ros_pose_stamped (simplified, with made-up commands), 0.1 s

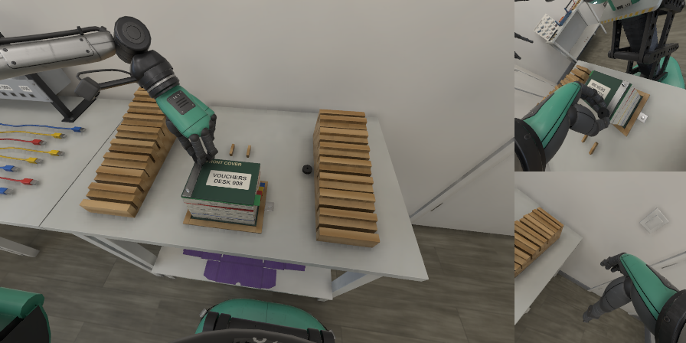R 404 -403 259, 1 1 -100, 100 0 1, 96, tips 15 -12 123, 21 106 124, 4 106 125, -13 107 122, -28 104 102. L 423 189 126, 1 1 -100, 49 87 1, 18, tips 17 -30 124, 24 -63 125, 6 -63 125, -10 -43 56, -22 -42 51. Base. Head 8 45. Camera 141 12 468, 59 10 -80, 14 -99 -2
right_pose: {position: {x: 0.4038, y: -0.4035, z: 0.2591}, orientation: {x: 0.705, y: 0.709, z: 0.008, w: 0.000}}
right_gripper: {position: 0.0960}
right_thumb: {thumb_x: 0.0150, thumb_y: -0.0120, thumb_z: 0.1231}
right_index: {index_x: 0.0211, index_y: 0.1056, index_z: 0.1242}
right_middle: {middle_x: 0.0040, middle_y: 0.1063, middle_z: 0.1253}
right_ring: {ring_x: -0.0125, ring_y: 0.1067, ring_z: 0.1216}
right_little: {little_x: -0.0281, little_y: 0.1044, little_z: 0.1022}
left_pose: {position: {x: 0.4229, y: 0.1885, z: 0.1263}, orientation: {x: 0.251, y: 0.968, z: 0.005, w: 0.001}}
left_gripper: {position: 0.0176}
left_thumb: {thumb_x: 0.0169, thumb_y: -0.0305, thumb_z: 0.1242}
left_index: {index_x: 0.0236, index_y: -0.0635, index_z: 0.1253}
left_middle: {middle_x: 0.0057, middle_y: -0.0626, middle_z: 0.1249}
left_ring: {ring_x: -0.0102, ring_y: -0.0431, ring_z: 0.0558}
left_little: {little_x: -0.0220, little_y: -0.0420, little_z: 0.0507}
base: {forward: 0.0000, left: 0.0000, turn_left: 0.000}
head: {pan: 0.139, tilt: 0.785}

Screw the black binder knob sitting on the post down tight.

right_pose: {position: {x: 0.4040, y: -0.4039, z: 0.2579}, orientation: {x: 0.705, y: 0.709, z: 0.008, w: -0.001}}
right_thumb: {thumb_x: 0.0149, thumb_y: -0.0120, thumb_z: 0.1231}
left_pose: {position: {x: 0.4241, y: 0.1877, z: 0.1260}, orientation: {x: 0.474, y: 0.881, z: 0.007, w: -0.003}}
left_gripper: {position: 0.0027}
left_thumb: {thumb_x: 0.0159, thumb_y: -0.0495, thumb_z: 0.1182}
left_index: {index_x: 0.0226, index_y: -0.0542, index_z: 0.1225}
left_middle: {middle_x: 0.0057, middle_y: -0.0546, middle_z: 0.1219}
left_ring: {ring_x: -0.0103, ring_y: -0.0434, ring_z: 0.0556}
left_little: {little_x: -0.0216, little_y: -0.0420, little_z: 0.0507}
base: {forward: 0.0002, left: 0.0001, turn_left: 0.000}
head: {pan: 0.140, tilt: 0.784}
